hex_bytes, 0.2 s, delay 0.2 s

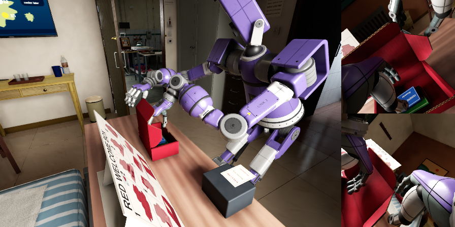R -179 318 768, -35 82 -46, -31 -56 -77, 53, tips 15 13 124, 21 81 125, 4 81 125, -13 82 122. L -72 393 693, -1 100 0, 91 1 42, 51, tips 15 -13 124, 21 -79 126, 4 -80 125, -12 -80 122. Base. Camera 1254, -1 43 90, 100 2 0

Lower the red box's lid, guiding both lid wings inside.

80080080080080080071C8008008008008008008008008008008008007038BC79C9337FB80D71280180E8008007E98007FF7F48018007E9800800800800
